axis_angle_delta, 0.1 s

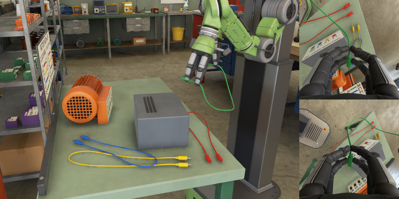R 299 89 263, 22 28 -93, 78 53 34, 0, tips 18 -3 147, 18 10 147, -18 15 146, -18 -10 146. L 501 231 262, 36 3 -93, 71 64 30, 0, tips 19 8 147, 18 -8 147, -18 -12 146, -18 12 146. Base. Camera 1067 974 558, -43 -82 -37, -88 47 -1

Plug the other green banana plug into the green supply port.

right position: 0.0 0.0 0.0; thumb: 0.0 1.0 -0.5; index: 0.0 -1.4 -0.7; middle: 0.0 -1.2 -0.5; ring: 0.0 1.0 -0.4
left position: 0.0 0.0 0.0; rotation: 0.60 0.42 -0.68 0.1; gripper: 0.0; thumb: 0.0 -1.1 -0.5; index: 0.0 1.5 -0.7; middle: 0.0 1.1 -0.5; ring: 0.0 -1.1 -0.5
base: 0.0 0.0 0.0
